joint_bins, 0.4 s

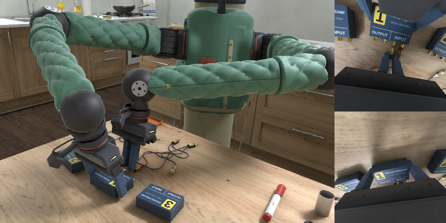R joints 107 41 -117 82 -61 82 -114, 867 -291 23, -22 14 -97, -53 -85 0, 90. L joints 95 5 -96 84 87 -78 49, 787 -255 29, 17 -10 -98, -52 -85 0, 11. Torso joints 486. Camera 1436 -105 447, -92 -8 -37, -10 99 4

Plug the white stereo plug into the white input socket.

128 128 128 128 128 128 128 185 129 128 125 128 117 141 131 0 128
